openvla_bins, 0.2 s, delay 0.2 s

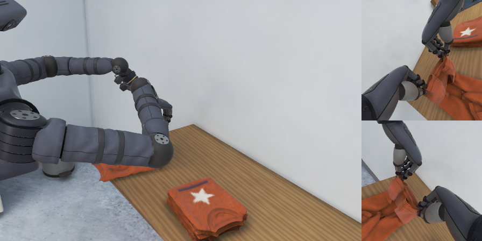R -90 11 1278, 0 87 50, 57 -41 72, 0, tips 13 41 124, 22 52 126, 4 52 126, -13 47 121, -27 49 109. L -143 -41 1384, 3 90 43, -100 -1 9, 0, tips 15 -42 125, 22 -55 127, 3 -50 125, -13 -47 122, -28 -49 109. Base. Camera 769, 6 -90 -43

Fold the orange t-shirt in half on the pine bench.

115 138 124 134 132 124 0 128 128 128 128 128 128 128 128 128 128 128 128 128 128 128 113 136 126 127 129 119 0 128 128 128 128 128 128 128 128 128 128 128 128 128 128 128 128 128 128
